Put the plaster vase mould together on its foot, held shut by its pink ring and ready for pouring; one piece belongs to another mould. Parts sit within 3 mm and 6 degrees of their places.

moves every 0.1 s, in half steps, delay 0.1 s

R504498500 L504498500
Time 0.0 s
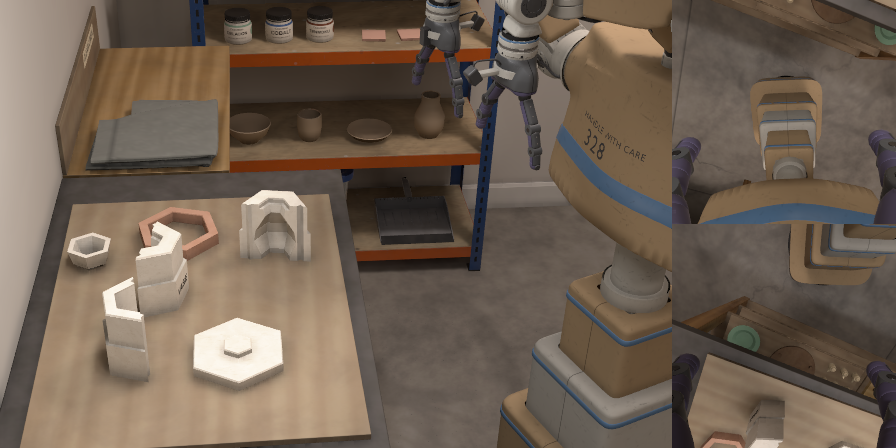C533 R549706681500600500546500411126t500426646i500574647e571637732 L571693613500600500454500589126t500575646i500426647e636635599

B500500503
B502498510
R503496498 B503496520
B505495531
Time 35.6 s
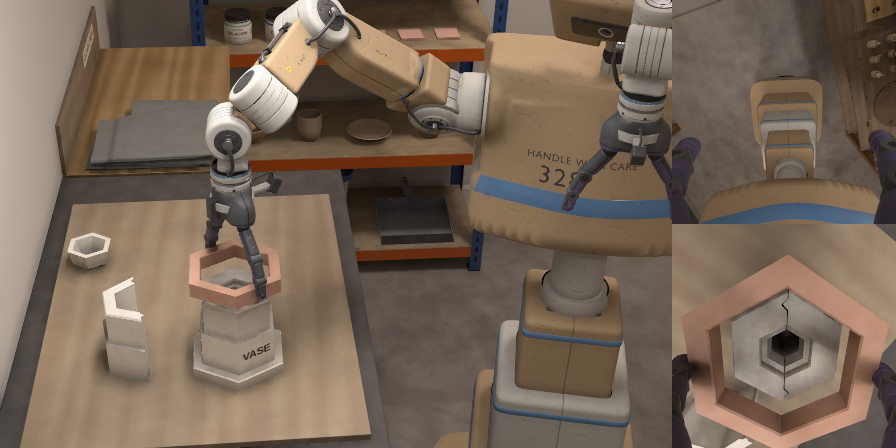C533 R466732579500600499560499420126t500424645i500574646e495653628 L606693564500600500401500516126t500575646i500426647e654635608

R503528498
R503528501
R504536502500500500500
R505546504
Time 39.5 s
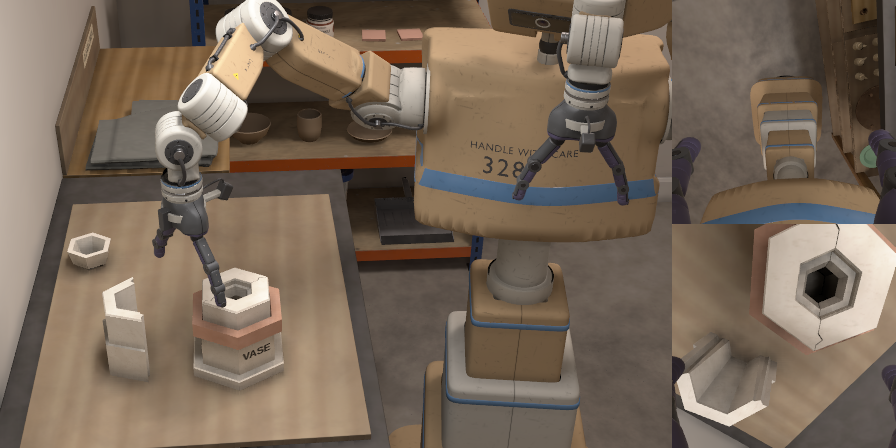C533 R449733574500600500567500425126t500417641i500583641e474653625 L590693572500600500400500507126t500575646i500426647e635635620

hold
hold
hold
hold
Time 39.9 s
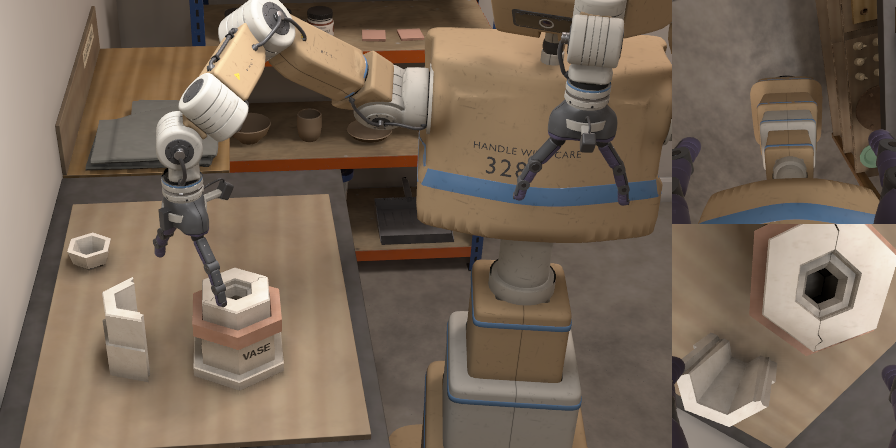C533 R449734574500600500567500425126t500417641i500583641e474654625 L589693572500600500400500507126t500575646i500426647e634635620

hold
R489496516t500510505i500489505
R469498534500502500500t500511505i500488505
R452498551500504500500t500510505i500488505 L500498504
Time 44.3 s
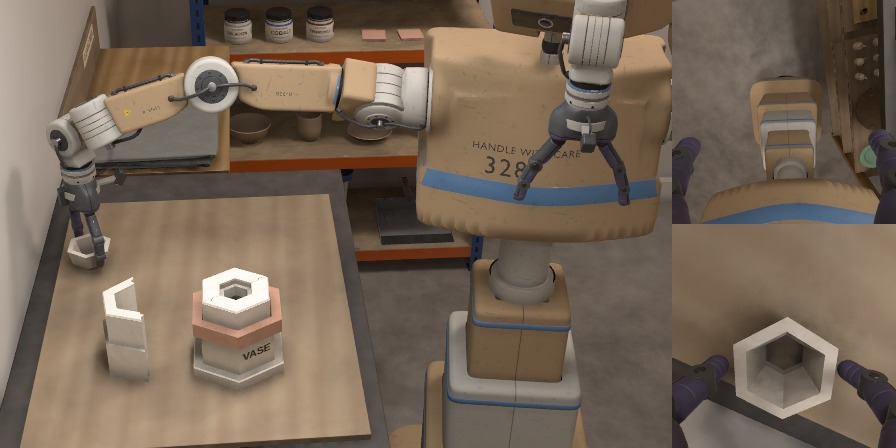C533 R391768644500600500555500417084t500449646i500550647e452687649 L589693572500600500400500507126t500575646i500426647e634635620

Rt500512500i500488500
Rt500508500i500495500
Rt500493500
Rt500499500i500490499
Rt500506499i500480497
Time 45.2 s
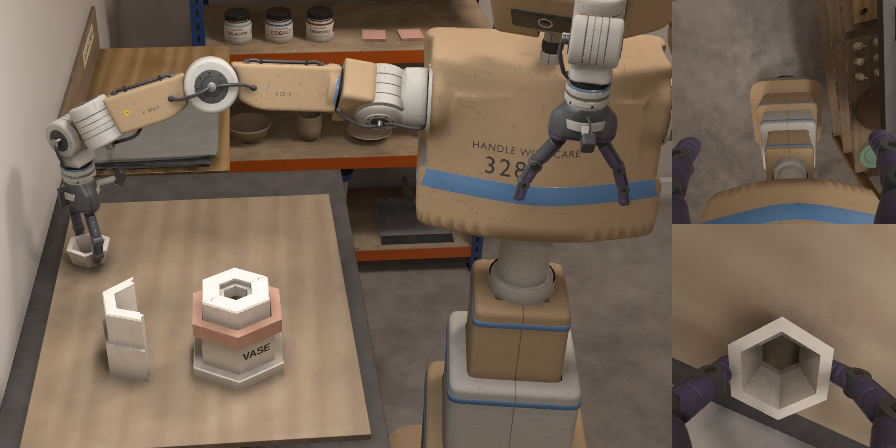C533 R391768644500600500555500417063t500457646i500537646e452687649 L589693572500600500400500507126t500575646i500426647e634635620

hold
Ri500475494
hold
R507494503
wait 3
R507474500
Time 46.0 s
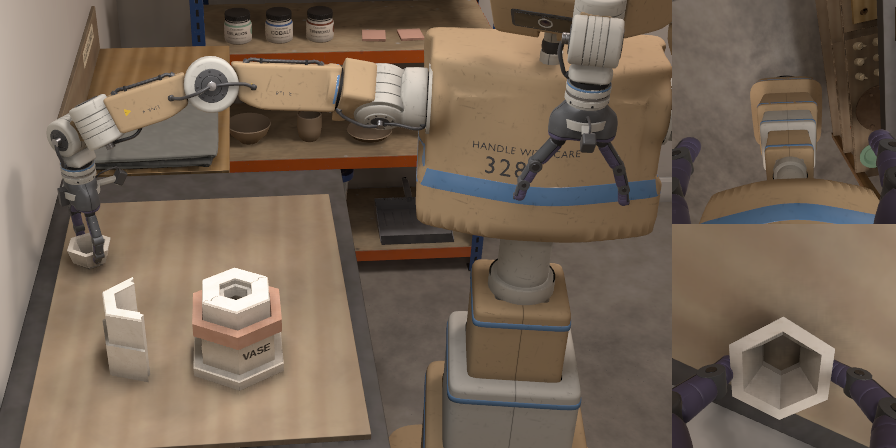C533 R391768644500600500555500417063t500458646i500537647e452687649 L589693572500600500400500507126t500575646i500426647e634635620

R515454493
R531440474
R548436453
R563432439500498500500
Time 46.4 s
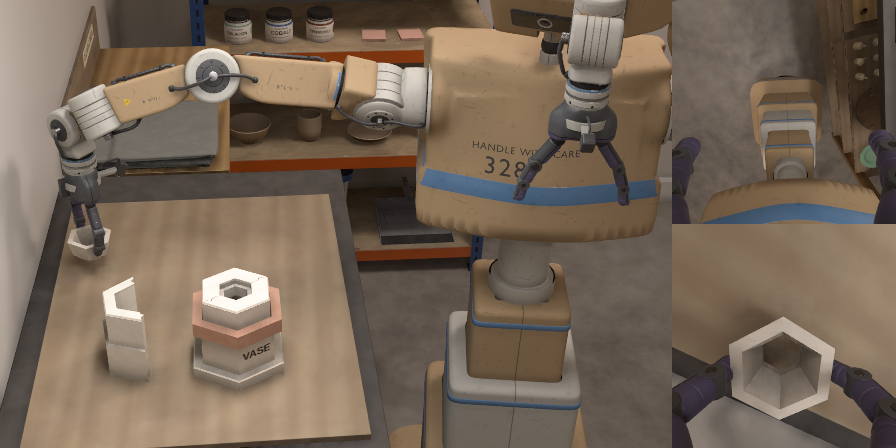C533 R393761641500600500555500416063t500458646i500537647e453682649 L589693572500600500400500507126t500575646i500426647e634635620

R571434432
R574436430502498499500
R572438431502498499500
R571438429e527448483
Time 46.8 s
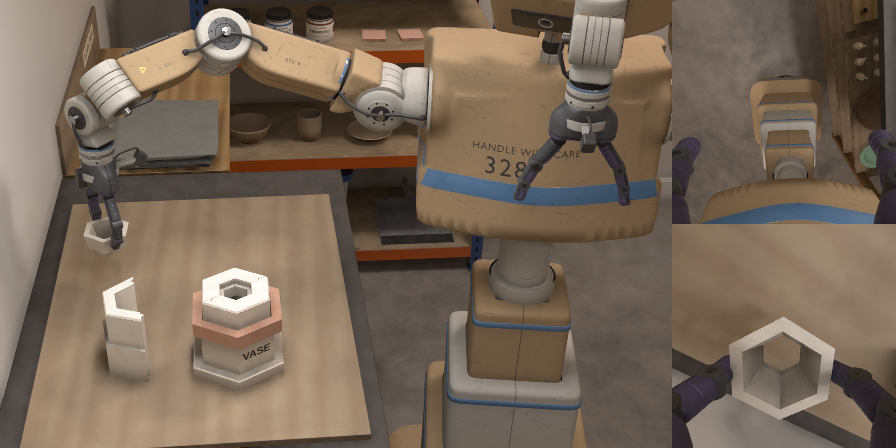C533 R405748627499600500556501417063t500458646i500537647e457668651 L590693572500600500400500507126t500575646i500426647e634635620

R572440427499498498500e529450475
R575442427e533450470
R576444426499498498500e534456467
R580454428499498498500e529466470
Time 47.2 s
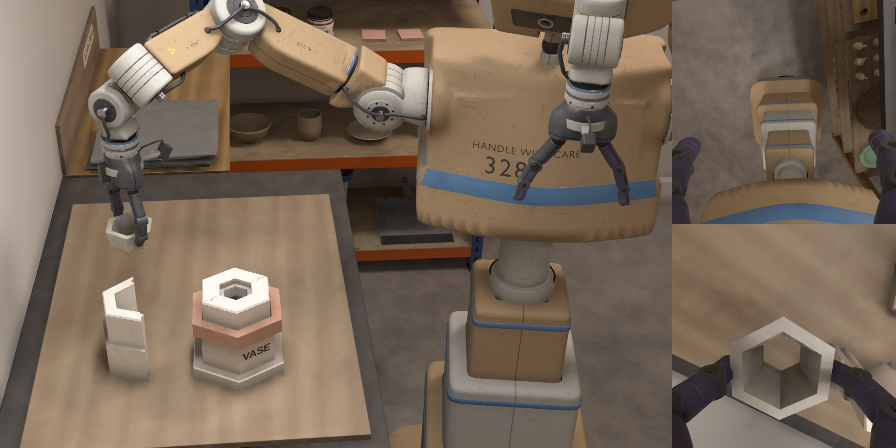C533 R420737612499600501557501418063t500458646i500537647e463657648 L589693572500600500400500507126t500575646i500426647e634635620

R586466430499498498500e523476473
R592476433499498498500
R594486436498498497500
R599492436498498497500
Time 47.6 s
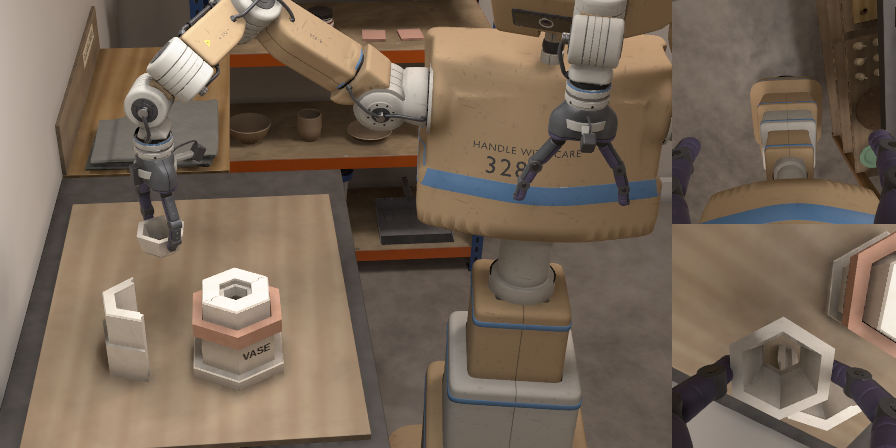C533 R436730598499600501558502419063t500458646i500537647e468650643 L589693572500600500400500507126t500575646i500426647e634635620

R597496439499498498500
R593498442
R583498448499498498500
R566498459
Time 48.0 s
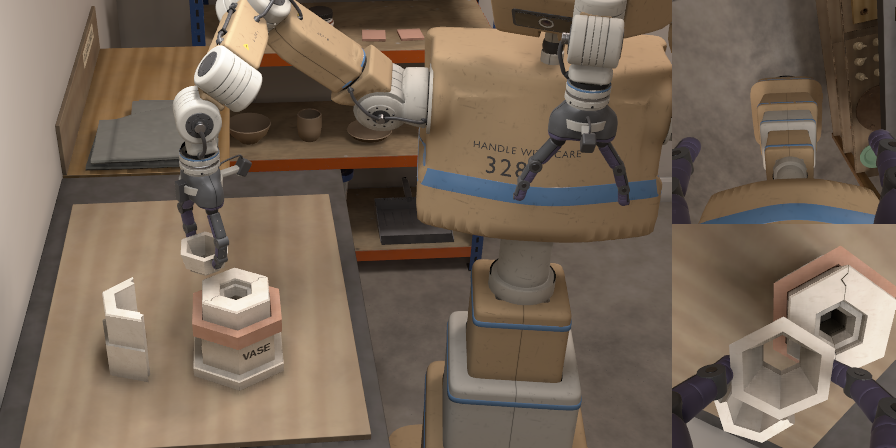C533 R456729585499600501559502419063t500458646i500537647e472648637 L589693572500600500400500507126t500575646i500426647e634635620

R547496473
R525496487
R511496498
hold
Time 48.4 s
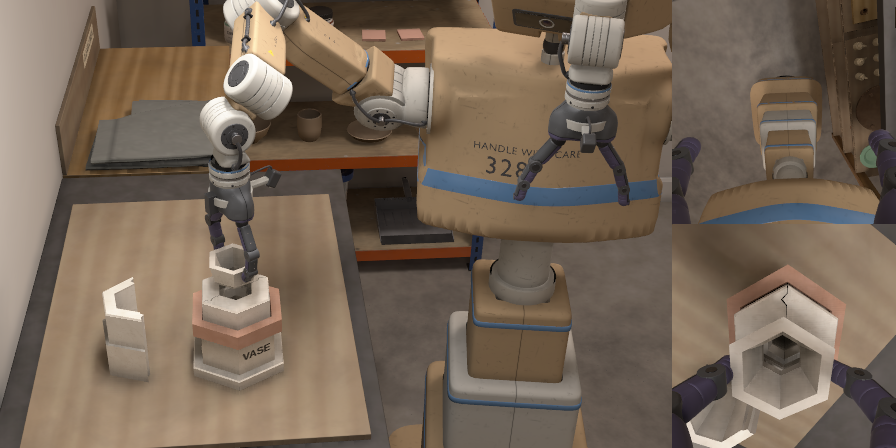C533 R466729578499600501560501420063t500458646i500537647e475647632 L589693572500600500400500507126t500575646i500426647e634635620

hold
hold
hold
R501498502
R498498501
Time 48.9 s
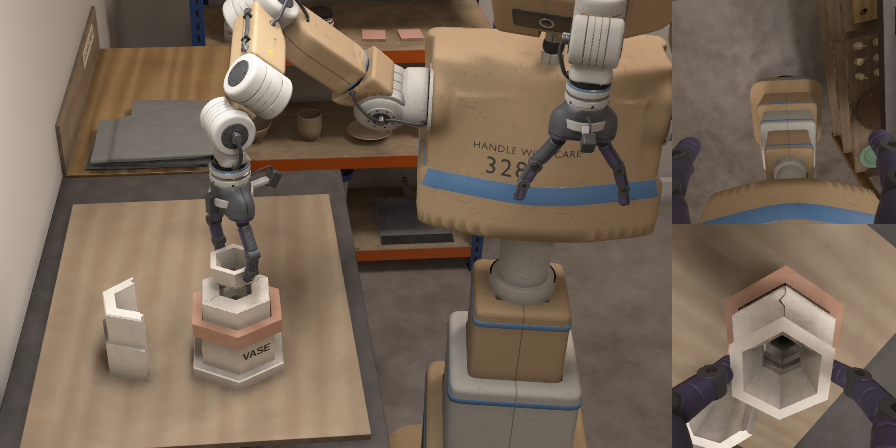C533 R466729578500600501560501420063t500458646i500537647e475647632 L589693572500600500400500507126t500575646i500426647e634635620

hold
hold
hold
R507504503498498501500
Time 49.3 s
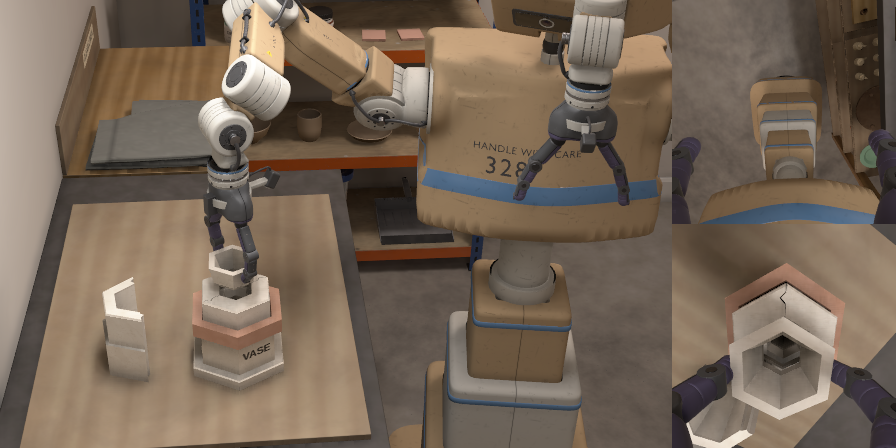C533 R465729578500600501560501420063t500458646i500537647e475648632 L589693572500600500400500507126t500575646i500426647e634635620

R507514503497498499500
R507516503
R504514502
R504510502
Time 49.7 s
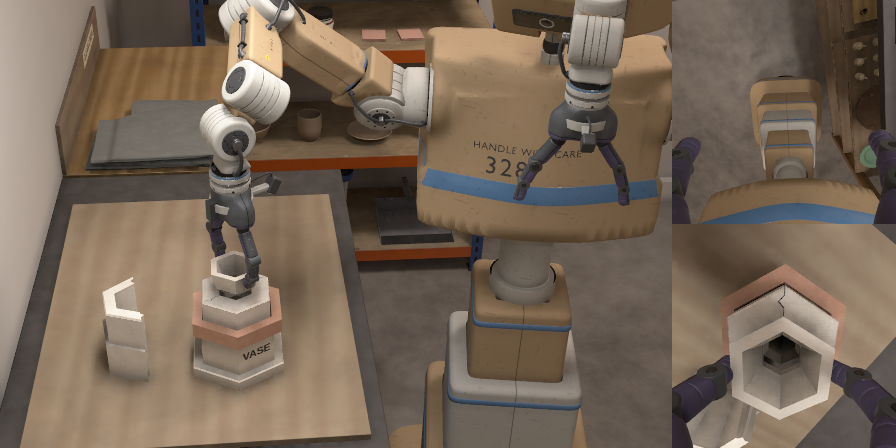C533 R466732578500600500560499420063t500458646i500537647e473649633 L589693572500600500400500507126t500575646i500426647e634635620

R504510502
R502510503
R502508503
R502504503
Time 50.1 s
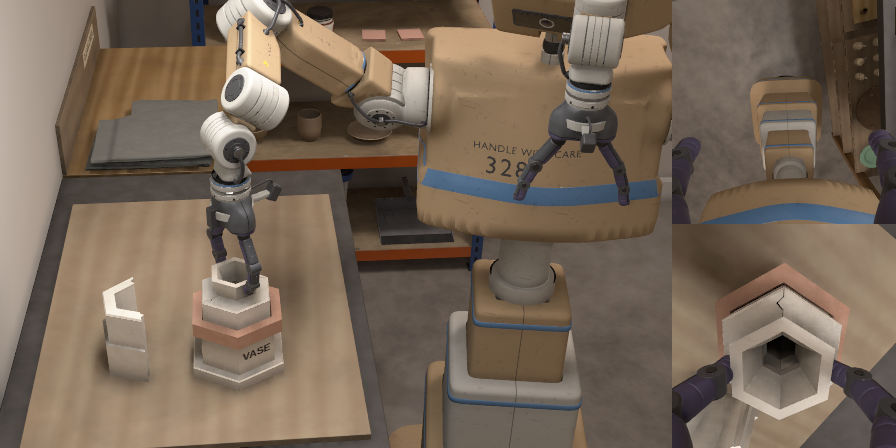C533 R466735578500600500560499420063t500458646i500537647e472650632 L589693572500600500400500507126t500575646i500426647e634635620

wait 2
Rt500508499i500487498
R501496502t500499500i500499500
Rt500498500i500502500
R502494503t500496500i500504500
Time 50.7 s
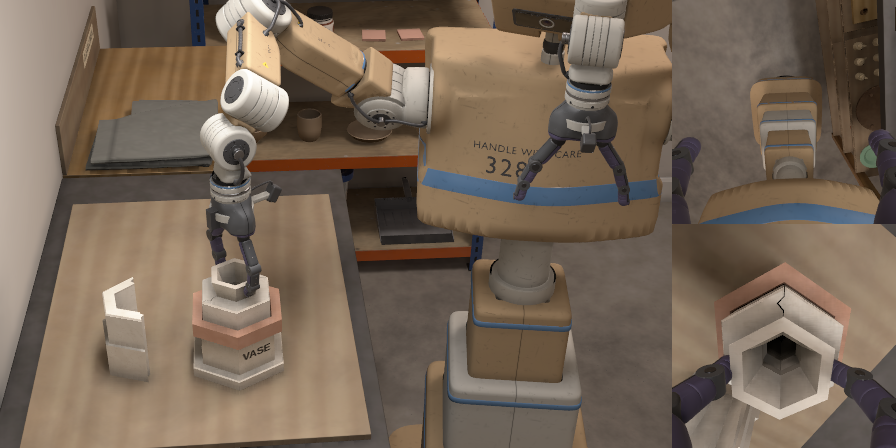C533 R466736578500600500560500420065t500456646i500538647e472651632 L589693572500600500400500507126t500575646i500426647e634635620

Rt500491500i500512500
R504490502t500490500i500513500
R504476502t500496500i500509500
R504460502i500503500
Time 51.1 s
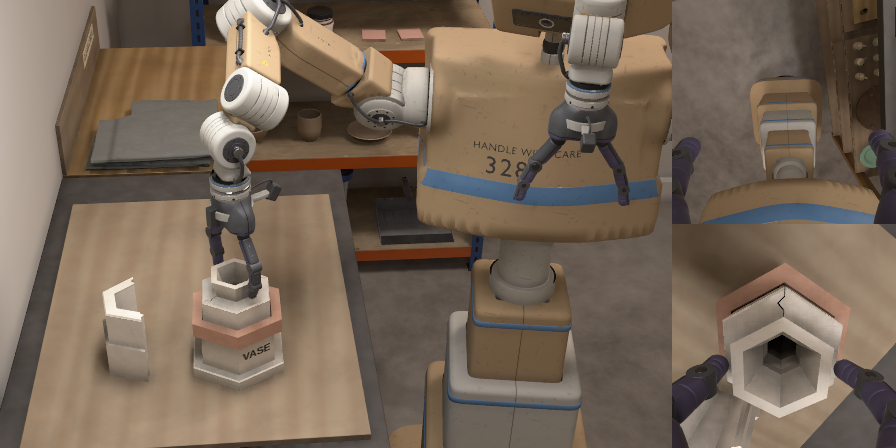C533 R466735578500600500560499420085t500447646i500549647e472650632 L589693572500600500400500507126t500575646i500426647e634635620

R511446507
R524442511
R542454521t500501500
R557472530
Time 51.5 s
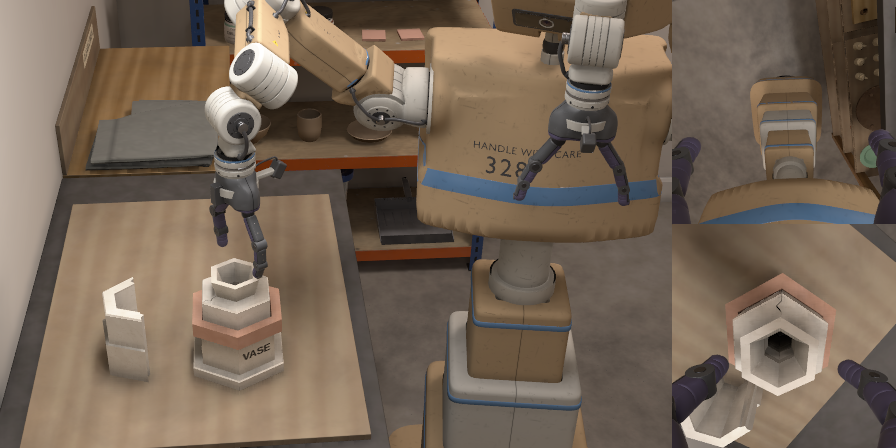C533 R469724579500600499560499420085t500449646i500550647e476646635 L589693572500600500400500507126t500575646i500426647e634635620

R573484537
R583490542
R592492546
R592492546
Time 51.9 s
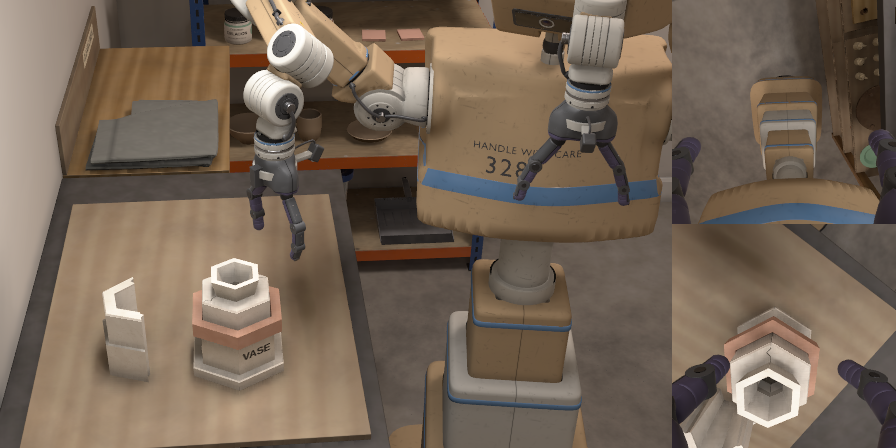C533 R484722586500600499560500420084t500449646i500550647e476643641 L589693572500600500400500507126t500575646i500426647e634635620

R587492545
R577492539e501498506
R559494529
R544496522
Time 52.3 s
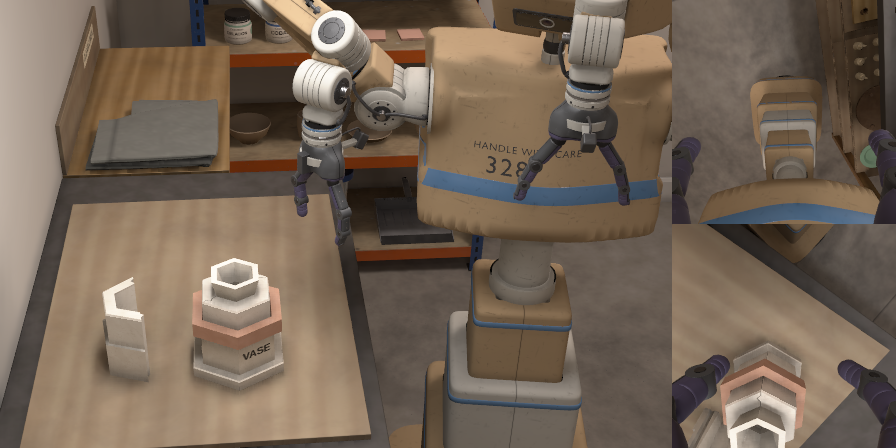C533 R500721595499600499560500420084t500449646i500550647e476642645 L590693572500600500400500507126t500575646i500426647e634635620

R526496512
hold
hold
R502498503500500500500
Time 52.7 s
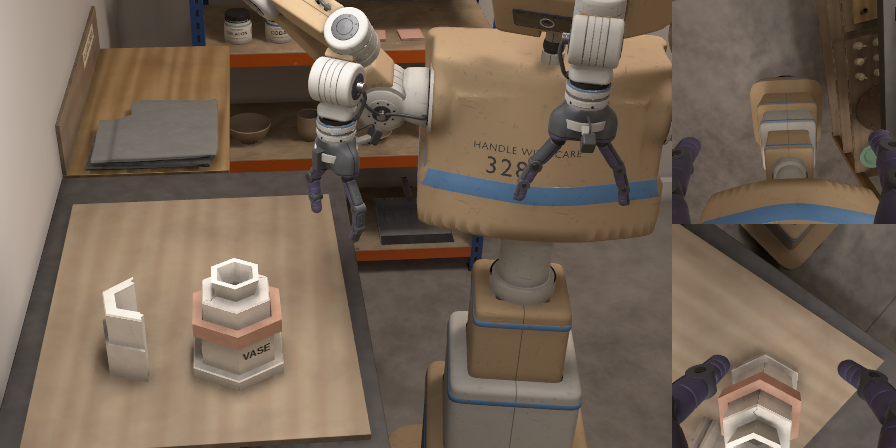C533 R504721597500600500560500420084t500449646i500550647e477641645 L589693572500600500400500507126t500575646i500426647e634635620

hold
hold
hold
hold
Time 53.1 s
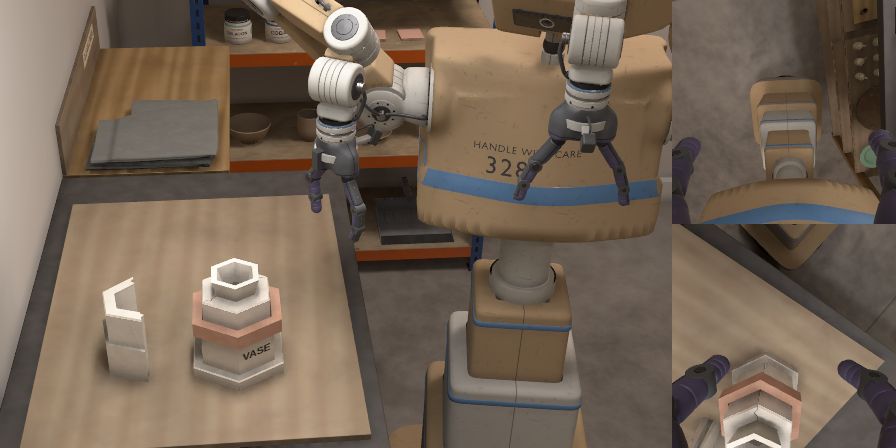C533 R504721597500600500560500420084t500449646i500550647e476641646 L589693572500600500400500507126t500575646i500426647e634635620

hold
hold
hold
hold
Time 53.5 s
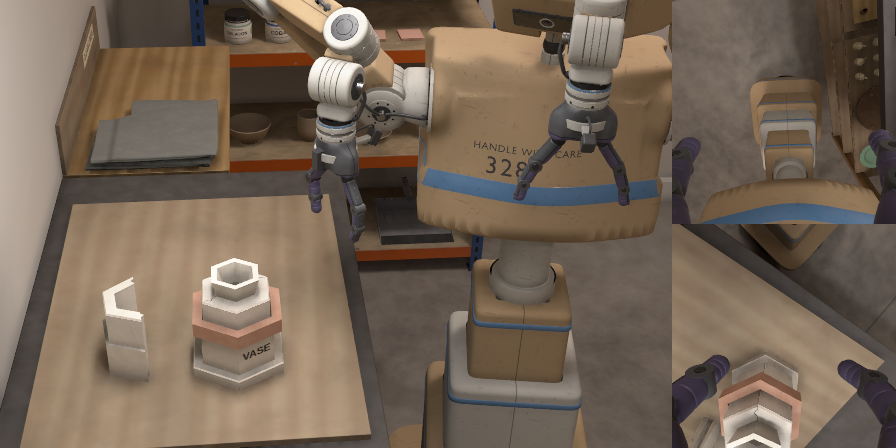C533 R504721597500600500560500420084t500449646i500550647e476641646 L589693572500600500400500507126t500575646i500426647e634635620

hold
hold
hold
hold
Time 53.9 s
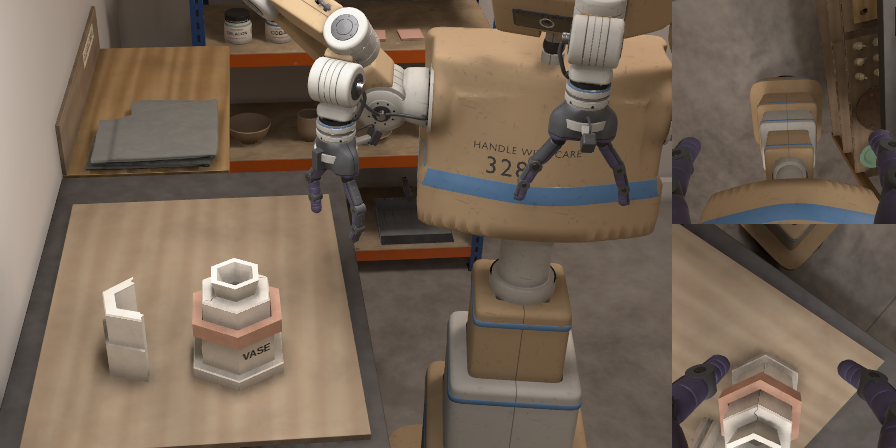C533 R504721597500600500560500420084t500449646i500550647e476641646 L589693572500600500400500507126t500575646i500426647e634635620

done
